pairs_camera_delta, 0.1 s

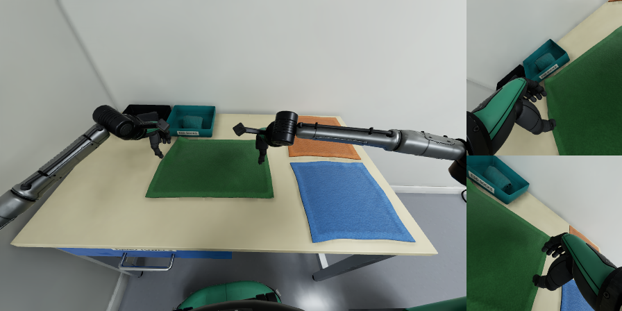R 94 -8 595, -6 67 74, 4 -74 67, 55, tips 15 11 124, 21 81 125, 4 82 125, -12 82 121, -27 84 109. L -248 -28 601, 3 66 75, -5 75 -66, 55, tips 15 -12 124, 21 -82 125, 4 -82 125, -12 -82 122, -27 -84 109. Base. Head -8 42. Camera 1330, 1 -68 -73

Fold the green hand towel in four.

R: position x=-1 y=+0 z=+1 rotation rx=+0.0 ry=+0.0 rz=-0.1 thumb thumb_x=+0 thumb_y=+0 thumb_z=+0 index index_x=+0 index_y=+0 index_z=+0 ring ring_x=+0 ring_y=+0 ring_z=+0 little little_x=+0 little_y=+0 little_z=+0 | L: position x=+1 y=+1 z=+1 rotation rx=+0.0 ry=-0.2 rz=-0.2 thumb thumb_x=+0 thumb_y=+0 thumb_z=+0 index index_x=+0 index_y=+0 index_z=+0 middle middle_x=+0 middle_y=+0 middle_z=+0 ring ring_x=+0 ring_y=+0 ring_z=+0 little little_x=+0 little_y=-1 little_z=+0 | base forward=+0 left=+0 turn_left=+0.0
